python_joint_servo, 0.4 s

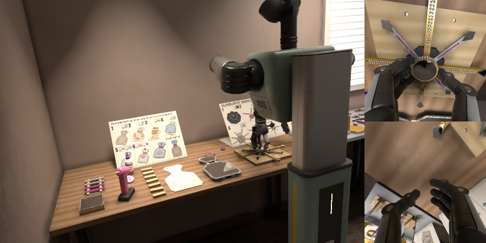R joints 93 64 -113 115 -71 -7 94, 429 -341 86, -1 1 -100, 70 71 0, 21, tips 0 -20 145, 23 18 146, 0 18 146, -23 19 147. L joints 100 -12 -126 101 -51 3 -158, 370 -82 49, 0 1 -100, -100 -3 0, 56, tips 0 36 145, 23 -30 146, 0 -37 147, -23 -28 146. Torso joints 760. Base. Camera -828 753 605, 92 -29 -25, -32 -94 -10
right.servo_j([1.630, 1.119, -1.978, 2.012, -1.236, -0.120, 1.648])
right.gripper.move(0.021)
right.move_thumb(0.000, -0.020, 0.145)
right.move_index(0.023, 0.018, 0.146)
right.move_middle(0.000, 0.018, 0.146)
right.move_ring(-0.023, 0.019, 0.147)
left.servo_j([1.751, -0.214, -2.201, 1.761, -0.890, 0.057, -2.750])
left.gripper.move(0.056)
left.move_thumb(0.000, 0.036, 0.145)
left.move_index(0.023, -0.030, 0.146)
left.move_middle(0.000, -0.037, 0.147)
left.move_ring(-0.023, -0.028, 0.146)
torso.move(0.760)
base.move(0.000, 0.000, 0.000)

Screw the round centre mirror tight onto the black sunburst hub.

right.move_thumb(0.000, -0.021, 0.145)
right.move_middle(0.000, 0.019, 0.146)
right.move_ring(-0.023, 0.018, 0.147)
left.servo_j([1.678, -0.167, -2.129, 1.740, -0.990, 0.015, -2.273])
left.gripper.move(0.070)
left.move_thumb(0.000, 0.045, 0.144)
left.move_index(0.023, -0.042, 0.146)
left.move_middle(0.000, -0.045, 0.147)
left.move_ring(-0.023, -0.040, 0.146)
